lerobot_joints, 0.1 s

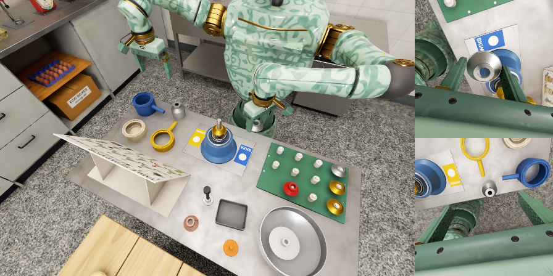R joints 154 60 -127 108 155 -115 79, 440 -332 324, -1 1 -100, 0 -100 -1, 110. L joints 116 26 -99 110 -109 100 -68, 437 71 206, 0 0 -100, 87 -50 -1, 57. Torso joints 261. Base. Camera 900 115 758, -50 -27 -82, -42 90 -4
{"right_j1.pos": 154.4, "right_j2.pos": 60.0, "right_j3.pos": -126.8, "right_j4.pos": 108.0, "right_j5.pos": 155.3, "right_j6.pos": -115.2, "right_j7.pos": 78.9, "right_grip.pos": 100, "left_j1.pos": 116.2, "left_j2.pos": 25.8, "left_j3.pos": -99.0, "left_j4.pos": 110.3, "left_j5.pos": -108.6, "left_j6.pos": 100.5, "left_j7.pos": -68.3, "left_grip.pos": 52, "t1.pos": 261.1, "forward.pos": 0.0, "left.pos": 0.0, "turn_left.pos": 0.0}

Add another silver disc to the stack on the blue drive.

{"right_j1.pos": 154.4, "right_j2.pos": 60.0, "right_j3.pos": -126.8, "right_j4.pos": 108.0, "right_j5.pos": 155.4, "right_j6.pos": -115.1, "right_j7.pos": 78.9, "right_grip.pos": 100, "left_j1.pos": 117.0, "left_j2.pos": 16.5, "left_j3.pos": -97.3, "left_j4.pos": 101.2, "left_j5.pos": -106.9, "left_j6.pos": 101.8, "left_j7.pos": -68.5, "left_grip.pos": 43, "t1.pos": 261.1, "forward.pos": 0.0, "left.pos": 0.0, "turn_left.pos": 0.0}
